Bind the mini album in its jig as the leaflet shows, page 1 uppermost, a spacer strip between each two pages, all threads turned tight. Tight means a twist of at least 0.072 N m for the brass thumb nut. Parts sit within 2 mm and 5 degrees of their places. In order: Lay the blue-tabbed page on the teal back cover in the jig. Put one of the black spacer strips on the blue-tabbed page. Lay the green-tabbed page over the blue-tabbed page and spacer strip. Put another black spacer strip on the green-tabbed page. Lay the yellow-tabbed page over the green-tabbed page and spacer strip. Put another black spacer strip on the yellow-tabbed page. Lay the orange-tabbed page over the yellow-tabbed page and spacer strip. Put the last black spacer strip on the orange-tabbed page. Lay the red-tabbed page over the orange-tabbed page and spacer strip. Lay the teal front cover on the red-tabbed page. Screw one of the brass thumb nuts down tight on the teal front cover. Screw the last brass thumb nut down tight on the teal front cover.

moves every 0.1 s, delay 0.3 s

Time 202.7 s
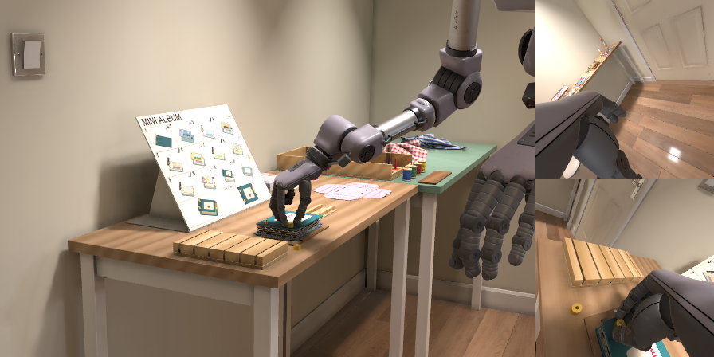C511 R513599635494600499403494478010t515532625i521558627m505557626r489540566l473538560e611525667 L559552419500600500588500548096t515512623i526395624m505394625r484394622l460398603e640520483

Rt501511498i499491498m500497498r500500497l500500497
Rt501510498
Rr500500497
Rm500496498r500500497l500500498
Rt501511497r500500497l500500498
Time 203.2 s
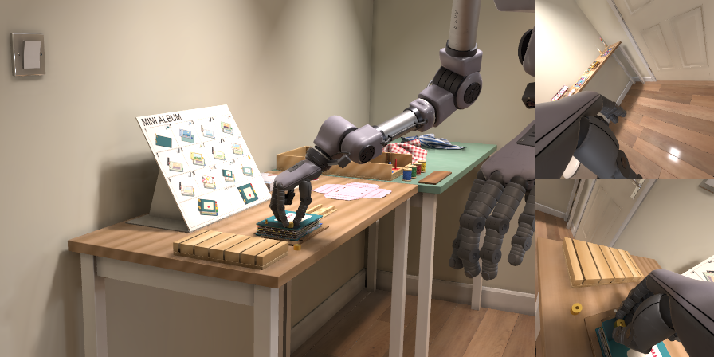C511 R513600635494600499403494478008t515533625i521557626m505556625r489540565l473538559e611525667 L559552419500600500588500548096t515512623i526395624m505394625r484394622l460398603e640520483

Rt502512496i499491497l500500498
Rm500495498r500501497l500500498
R500500500500504500500l500501498
R499501500500511500500r500501497l500501498
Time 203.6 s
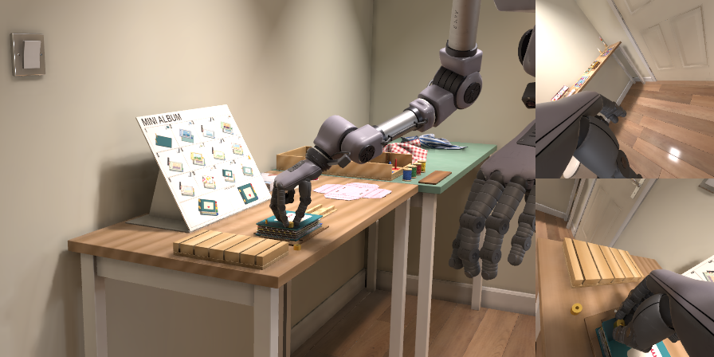C511 R513599635494600499403494478008t514533625i521556626m505555625r489540561l473538555e611525667 L559552419500600500588500548096t515512623i526395624m505394625r484394622l460398603e640520483

R499502500500527499500l500501498
R499502500500545499500
R499502499500556500500m500496498r500501499l500501498
R499502499500560501500
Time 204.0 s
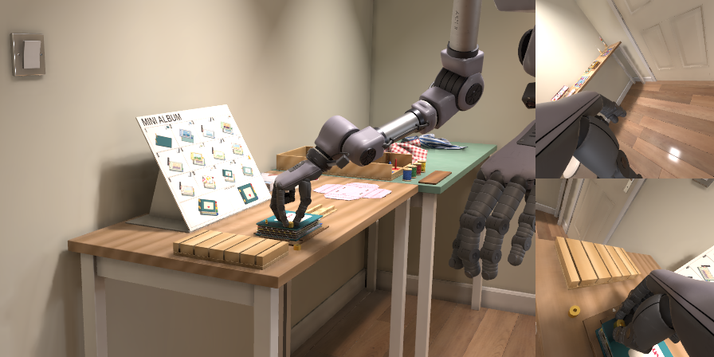C511 R513600635495600499401495489008t514533625i521556626m505555625r488541558l473539553e612526665 L559552419500600500588500548096t515512623i526395624m505394625r484394622l460398603e640520483

R499502500501560500500
R499502500501560500500t506514497i500494498r500501499l500501500
R499502500501561499500
R500502500501560499500t509513497i500496499
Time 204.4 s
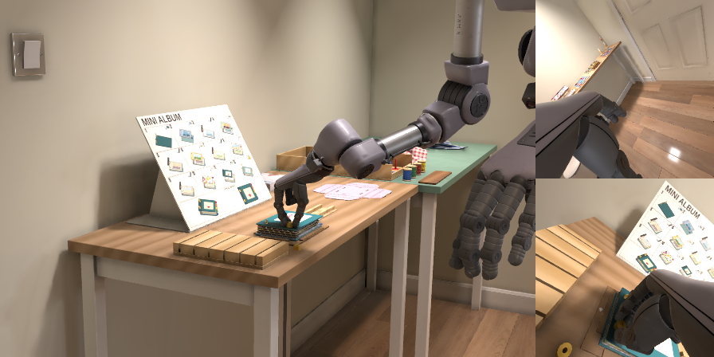C511 R512600635496600502423495564008t511532624i521554626m505555625r488542556l472540551e610533647 L559552419500600500588500548096t515512623i526395624m505394625r484394622l460398603e640520483

R500501499501549499500
R500501500501533499500m500493496
R500501500500517499500
R501501499500507499500t500510497m500492496
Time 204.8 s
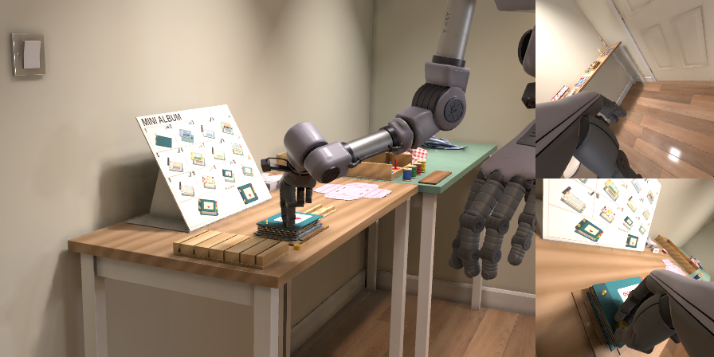C511 R512600636499600505499495600007t512533625i521554626m505557626r488543556l472540551e592535631 L559552419500600500588500548096t515512623i526395624m505394625r484394622l460398603e640520483

hold
R501501499500500500500
Rt500509497m500493497
Rt500504499i500499500m500497499
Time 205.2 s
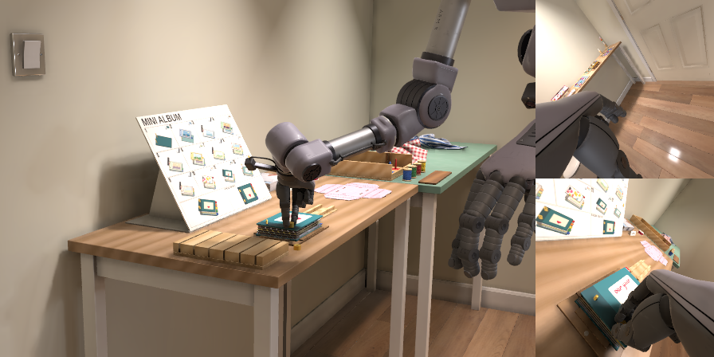C511 R512600636501600505521495598004t517535624i521552625m505557625r488543556l472540551e583533627 L559552419500600500588500548096t515512623i526395624m505394625r484394622l460398603e640520483

Rt501500500i500501500m500499500
Rt500499500m500501500
Ri500501500
Rt500499500i500501500m500501500
Rt500498500i500502500m500501500
Rt500495500i501507500m500505500r500499501l500500501
Rt499494500i501514499m500508499r500499505l500499504
Rt498496500i501515499m500508499r500499505l500499504
Rt498499500i501509500m500506499r500499505l500499504
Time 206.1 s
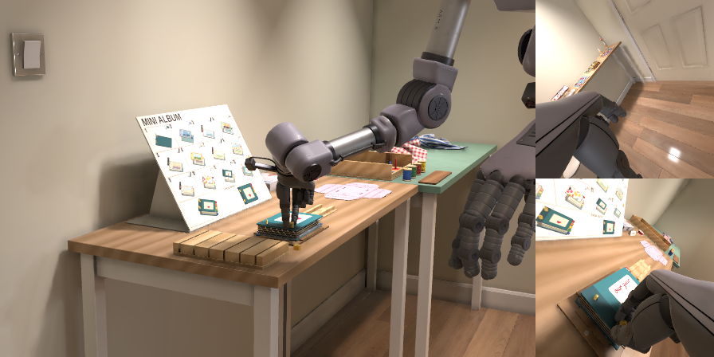C511 R512600635501600505521495598009t517533625i521554625m505560626r488543556l472540551e583533627 L559552419500600500588500548096t515512623i526395624m505394625r484394622l460398603e640520483

Ri500501501m500499500r500499505l500499504
Ri500497501r500499505
R499498500500496500500r500499504l500499503
R499496500500488500500i500498500l500499502
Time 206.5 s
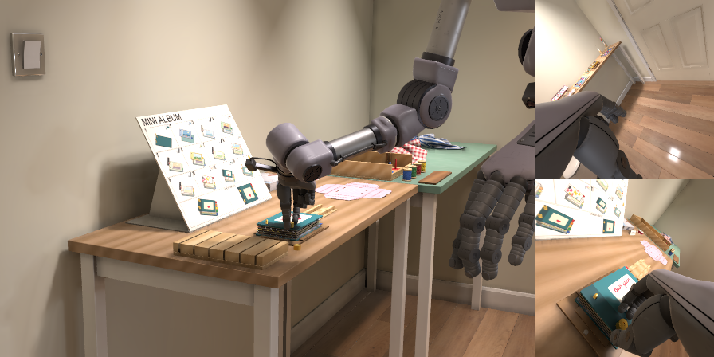C511 R512600635501600505521495598025t515528625i522569625m505568625r488541561l473539556e583533627 L559552419500600500588500548096t515512623i526395624m505394625r484394622l460398603e640520483

R500496500500473500500
R501498500500455500500
R502499500500444500500
R502500500500441501500
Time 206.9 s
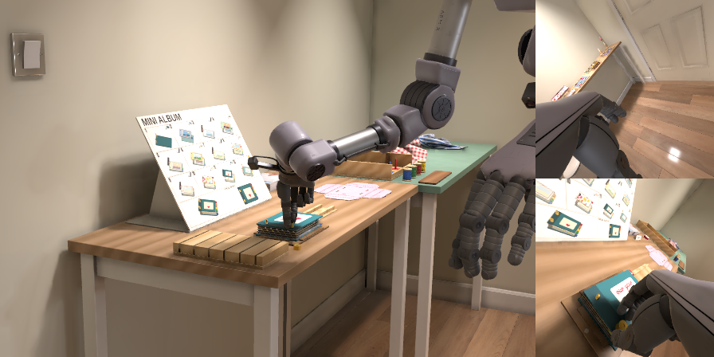C511 R512599635500600505509495599022t515528625i522565626m505565625r489540566l473538559e585534628 L559552419500600500588500548096t515512623i526395624m505394625r484394622l460398603e640520483

R501500501500440501500
R501499501499441501500t500501500i500499500
R500499500499441501500t500502500i500498500
R501500500499439501500t500507498i500496499m500498499r500500499l500500499
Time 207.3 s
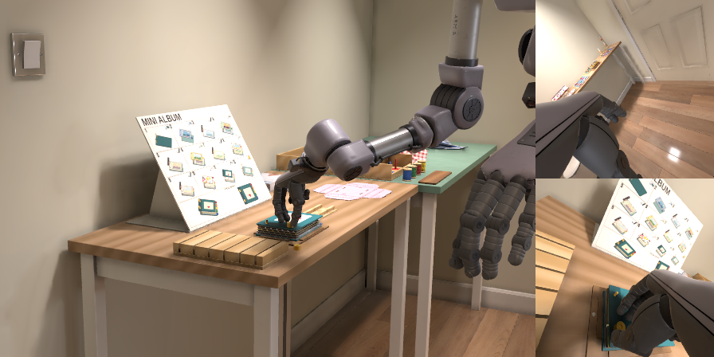C511 R512599635497600504434495575022t515528625i522565626m505565625r489540566l473538559e604535638 L559552419500600500588500548096t515512623i526395624m505394625r484394622l460398603e640520483

R501501500499451501500t500501500i500499500m500499500r500500501l500499500
R500500501499467501500m500499500l500500501
R499501500499483501500r500500501l500500501
hold
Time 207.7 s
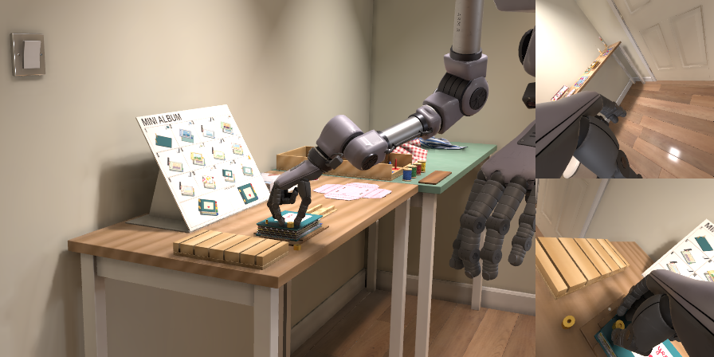C511 R513599635495600501400495499017t515531624i522562625m505564625r489540565l473538559e612529659 L559552419500600500588500548096t515512623i526395624m505394625r484394622l460398603e640520483

R500500500
hold
hold
R500501500
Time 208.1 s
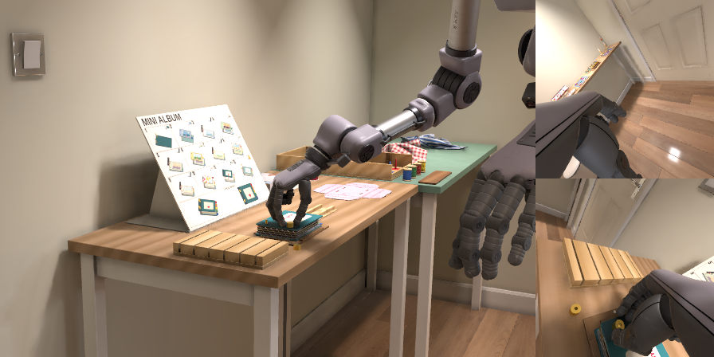C511 R512599635494600499403494478019t515530625i522563626m505564625r489540567l473537560e611525667 L559552419500600500588500548096t515512623i526395624m505394625r484394622l460398603e640520483

R500502500t500501500i500499500
R500502500500500499500t500505500i500496500m500497501
Rt500506500i499494500m500496501
Rt500506500i499494500m500495500
Rt500501499i499494499m500494499
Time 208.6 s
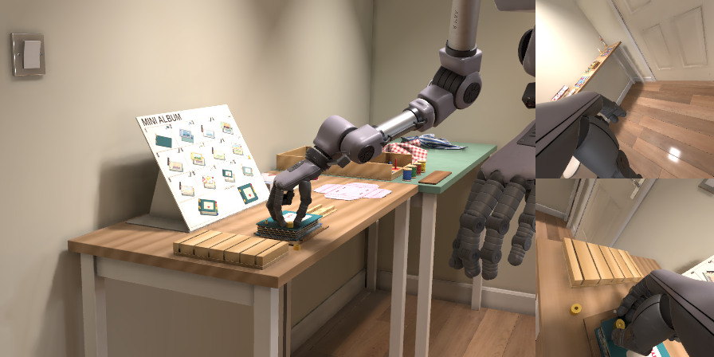C511 R513600635494600499403494478018t515530625i522563626m505564625r489540567l473537560e611525667 L559552419500600500588500548096t515512623i526395624m505394625r484394622l460398603e640520483

Ri500499499m500494499
Rm500495500
Rm500496501
Rm500495500
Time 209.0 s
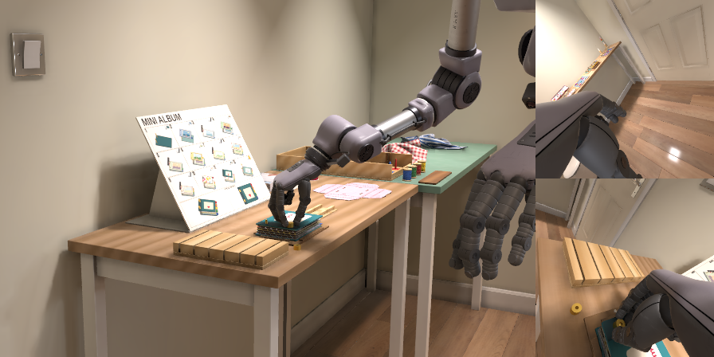C511 R513600635495600499403495478011t515532625i521557626m505558625r489540567l473537560e611525667 L559552419500600500588500548096t515512623i526395624m505394625r484394622l460398603e640520483

Rt500505499i500498500m500499499r500500499l500500499
Rt501510498i500496499m500498498r500500497l500500498
Rt501509498i500497499m500499498l500500497
Rt501507498r500500497
Ri500497499m500497498r500500497l500500497
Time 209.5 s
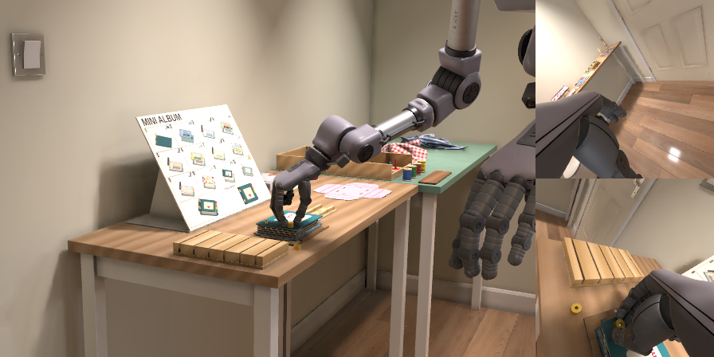C511 R512600635495600499403495478009t515531624i521558625m505554626r489540566l473537560e611525667 L559552419500600500588500548096t515512623i526395624m505394625r484394622l460398603e640520483

Rr500500497
Rr500500497l500500498
Rr500500497l500500498
Rt500507498l500501498
R500500500500504501500r500501498
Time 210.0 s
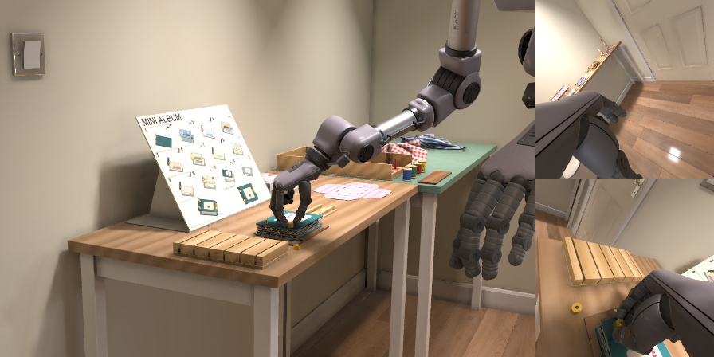C511 R513600635495600499403495478008t515533624i521558625m505554625r489540562l473538556e611525667 L559552419500600500588500548096t515512623i526395624m505394625r484394622l460398603e640520483

R501500500500512501500l500501498
R501501500500527500500t501508498r500501499
R500502499500545499500r500501499l500501498
R500502499500555499500i500496498m500496498r500501498
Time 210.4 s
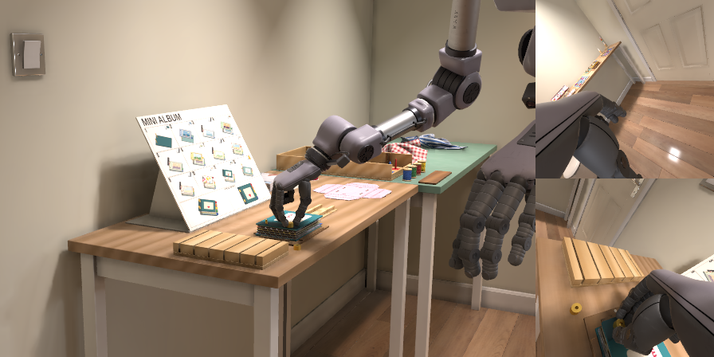C511 R513600635495600499402495480008t515533624i521557625m505554625r489540559l473538553e611526667 L559552419500600500588500548096t515512623i526395624m505394625r484394622l460398603e640520483

R500502499500559500500t504509498i500495498m500495498l500501499
R499502499501559500500r500501499
R499501499501561500500t507509498
R499502499501560500500l500501500
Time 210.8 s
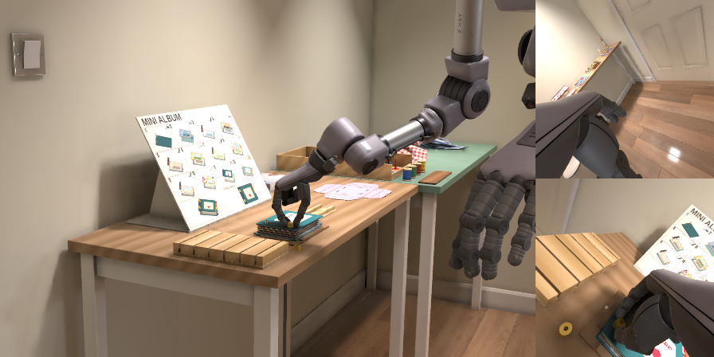C511 R513600636496600501407496537007t512534624i521558625m505554625r488542557l472539551e612531653 L559552419500600500588500548096t515512623i526395624m505394625r484394622l460398603e640520483

R498502498501559500500
R497501499501550499500t509508498m500500499
R497501499501532499500
R498501500500518500500
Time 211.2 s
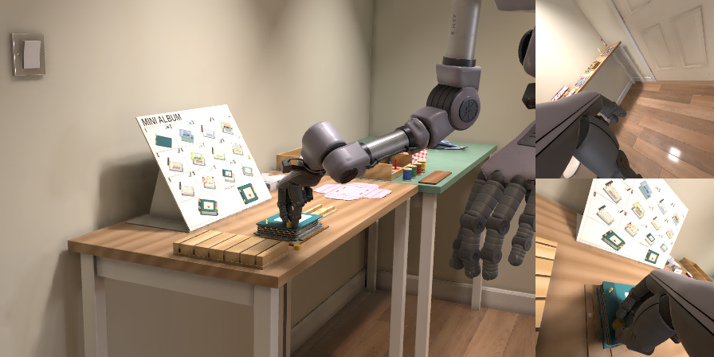C511 R513600636498600504468496594005t511534624i521557625m505552624r488543556l472540551e599535634 L559552419500600500588500548096t515512623i526395624m505394625r484394622l460398603e640520483

R498501500500507500500
hold
hold
hold
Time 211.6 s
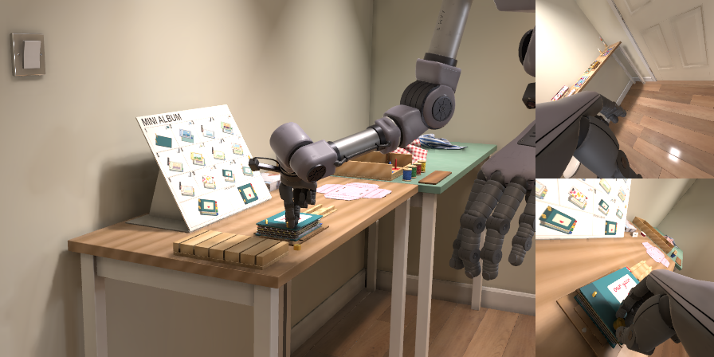C511 R513600635500600505519495598006t511535623i521558625m505554624r488543556l472541551e585534628 L559552419500600500588500548096t515512623i526395624m505394625r484394622l460398603e640520483

Rt507505499i500496499m500498500
Rt502502500i500499500m500499500
Rt500499500i500501500m500501500
hold
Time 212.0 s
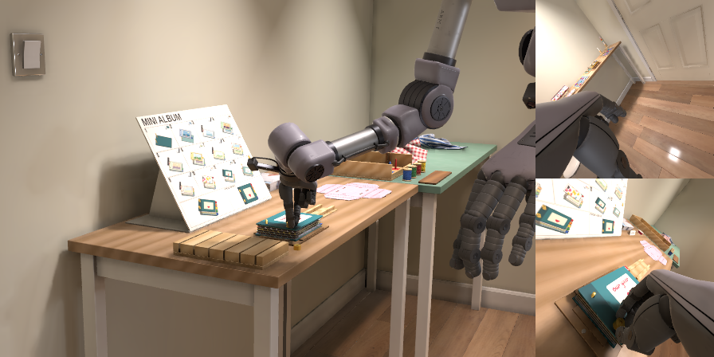C511 R513600635501600505521495598006t511535623i521558625m505553624r488543556l472541551e584533627 L559552419500600500588500548096t515512623i526395624m505394625r484394622l460398603e640520483

Rt501499500i500501500m500501500
Rt501499500i500501500m500502500
Rt501496500i500504500m500504500
Rt503492500i501507500m500511500r500499503l500499503
Rt504491500m500513500r500499505l500499504
Rt503495501m500510501r500499505l500499504
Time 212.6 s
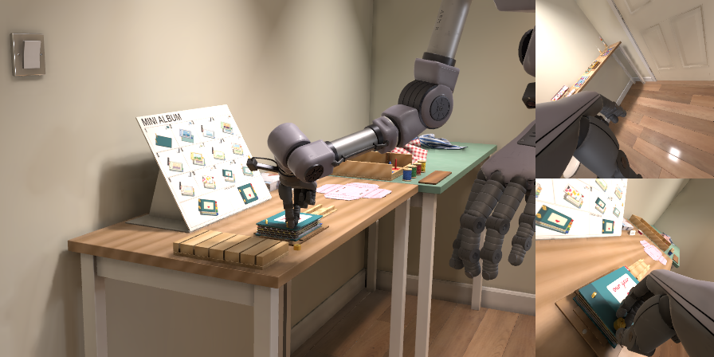C511 R513600635501600505521495598009t510533623i522560625m505555624r488543556l472541551e584533627 L559552419500600500588500548096t515512623i526395624m505394625r484394622l460398603e640520483

R500499500t502500501m500503501r500499506l500499504
R500497500r500499505l500499504
R500494500r500499504l500499503
R500487500500499500500r500499502l500499502
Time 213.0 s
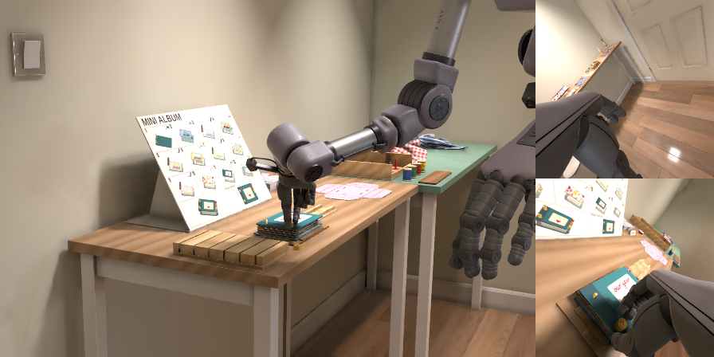C511 R513600635501600505521495598027t514525624i522566625m505568624r488542560l472540555e584533627 L559552419500600500588500548096t515512623i526395624m505394625r484394622l460398603e640520483

R500482499499494499500
R500485496497480499500l500499501
R501491492496467498500
R502496490496459498500
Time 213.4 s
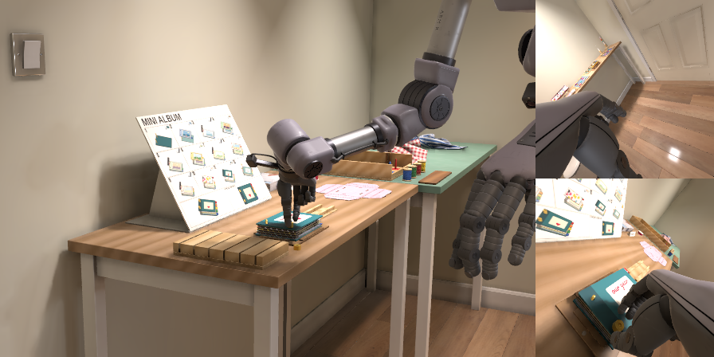C511 R513597635501600505520495598025t515526624i522567625m505567625r489540565l473538559e584533628 L559552419500600500588500548096t515512623i526395624m505394625r484394622l460398603e640520483

R501498489496457499500
R502500489497456499500
R502501488498455500500
R502503488498456501500
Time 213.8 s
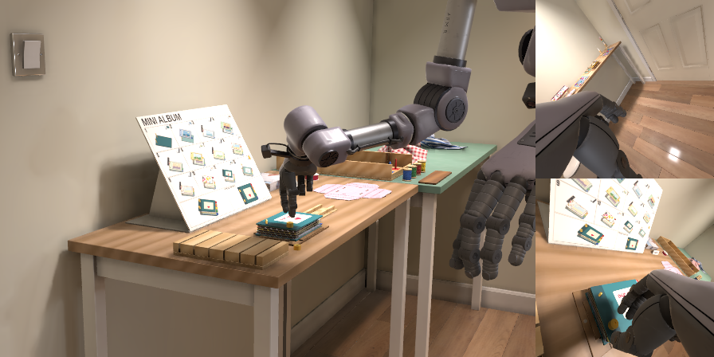C511 R513592632502600501479500598025t515526624i522567625m505567625r489540566l473537559e595535632 L559552419500600500588500548096t515512623i526395624m505394625r484394622l460398603e640520483

R502505488499456502500
R504508489499457503500
R505510490499458504500
R505511492499462505500
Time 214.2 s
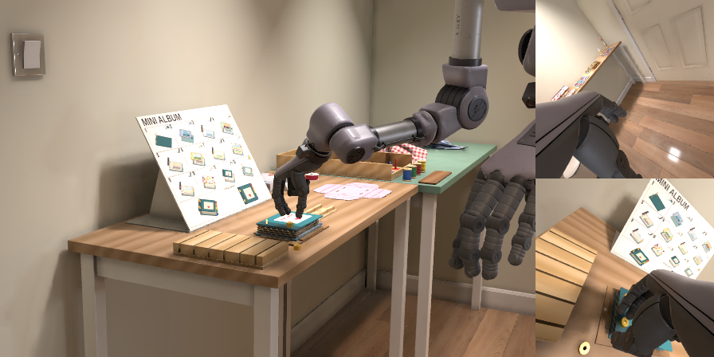C511 R513593627504600499424503565025t515526624i522567625m505567625r489540566l473537560e608534639 L559552419500600500588500548096t515512623i526395624m505394625r484394622l460398603e640520483

R504510494499468505500
R503508496499478504500
R502505498499488502500
R501503499499494501500
